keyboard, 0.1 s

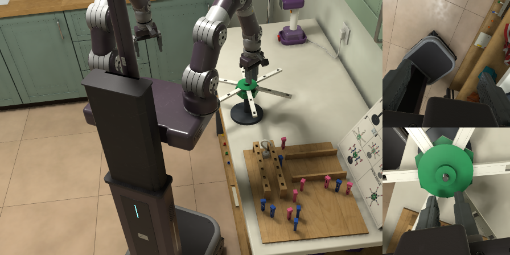R 171 1144 1512, 1 100 0, 76 -1 65, 24. L -270 1090 1695, 0 100 -1, 96 0 28, 94. Base. Camera 1363, -5 68 73, 100 7 0

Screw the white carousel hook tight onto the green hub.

R> d11 f4 s23 q8
